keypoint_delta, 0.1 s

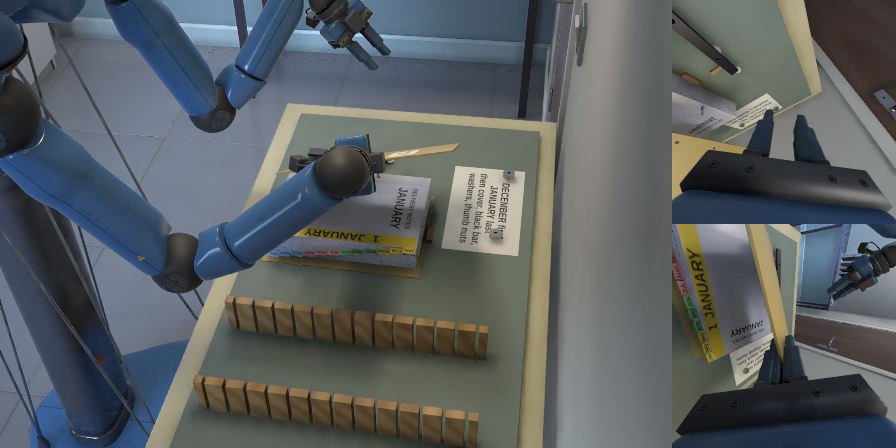R -5 964 1198, 16 56 81, -9 -81 58, 7. L 27 995 1571, 63 77 -14, 65 -41 64, 30. Base. Camera 1214, -4 68 73, 100 6 0

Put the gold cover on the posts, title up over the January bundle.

R467526515501478517507486505 L500500500 B500500500
